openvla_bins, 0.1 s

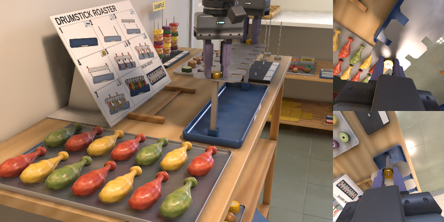R 249 -216 1197, 0 93 36, 80 21 -55, 25. L 107 -86 859, 0 93 36, 100 -3 8, 25. Base. Camera 397, 0 -93 -36

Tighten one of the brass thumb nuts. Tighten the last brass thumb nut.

128 128 128 128 168 144 44 128 128 128 128 167 143 45 128 128 128
